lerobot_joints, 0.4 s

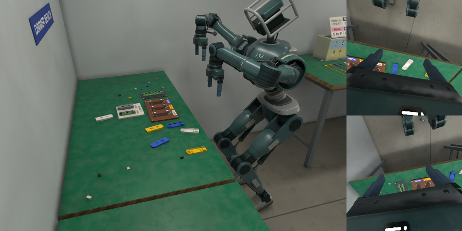R joints 139 55 -109 116 -56 98 -121, 346 -229 1065, 0 0 -100, 0 100 0, 110. L joints 109 37 -89 109 -72 97 -107, 397 120 995, 0 0 -100, 0 100 0, 110. Torso joints 302. Base. Camera 913 1260 1560, -22 -84 -50, -96 26 -2
{"right_j1.pos": 139.2, "right_j2.pos": 55.2, "right_j3.pos": -109.3, "right_j4.pos": 116.3, "right_j5.pos": -56.2, "right_j6.pos": 98.1, "right_j7.pos": -121.2, "right_grip.pos": 100, "left_j1.pos": 108.9, "left_j2.pos": 37.0, "left_j3.pos": -88.9, "left_j4.pos": 109.2, "left_j5.pos": -71.6, "left_j6.pos": 96.6, "left_j7.pos": -106.6, "left_grip.pos": 100, "t1.pos": 302.1, "forward.pos": 0.0, "left.pos": 0.0, "turn_left.pos": 0.0}

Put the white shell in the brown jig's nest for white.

{"right_j1.pos": 139.1, "right_j2.pos": 55.0, "right_j3.pos": -109.3, "right_j4.pos": 116.2, "right_j5.pos": -56.2, "right_j6.pos": 98.0, "right_j7.pos": -121.2, "right_grip.pos": 100, "left_j1.pos": 108.8, "left_j2.pos": 37.0, "left_j3.pos": -88.9, "left_j4.pos": 109.1, "left_j5.pos": -71.6, "left_j6.pos": 96.6, "left_j7.pos": -106.7, "left_grip.pos": 100, "t1.pos": 302.1, "forward.pos": 87.6, "left.pos": -16.7, "turn_left.pos": 4.1}
